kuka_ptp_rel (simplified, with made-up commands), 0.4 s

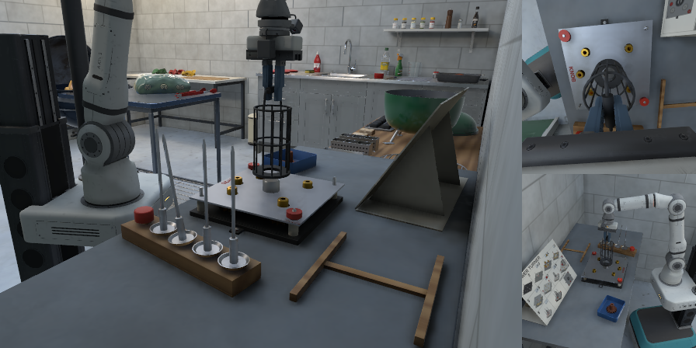R joints 12 7 94 0 79 102, 505 -98 255, 0 0 -100, 91 -40 0, 13. Torso joints 377. Base. Camera 565 -950 356, -9 94 -31, 99 10 1

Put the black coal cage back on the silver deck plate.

PTP_REL {A1 0.28, A2 -0.12, A3 1.09, A4 0.01, A5 -0.99, A6 -0.28}
GRIP(0.0)
